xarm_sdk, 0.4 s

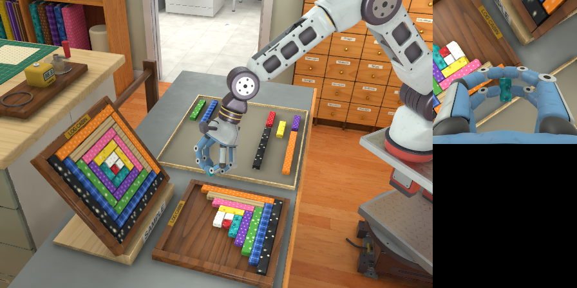R 1026 -114 70, 43 8 -90, 20 -98 1, 0, tips 18 -9 131, 18 4 131, -18 17 131, -18 -15 131. Base. Camera 1444 629 758, -42 -70 -58, -87 50 2
arm.set_servo_cartesian([1026.4, -114.1, 69.6, 179.4, -25.8, 11.8])
arm.set_gripper_position(0)
arm.move_thumb(18.4, -8.8, 130.5)
arm.move_index(18.4, 4.0, 130.5)
arm.move_middle(-18.4, 16.6, 130.6)
arm.move_ring(-18.4, -15.2, 130.8)
base.move(0.0, 0.0, 0.0)

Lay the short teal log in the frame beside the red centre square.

arm.set_servo_cartesian([1053.1, -68.9, 70.5, 179.4, -26.5, -5.8])
arm.move_thumb(18.4, -7.2, 129.9)
arm.move_index(18.4, 2.0, 128.5)
arm.move_middle(-18.4, 12.5, 128.5)
arm.move_ring(-18.4, -11.3, 128.9)
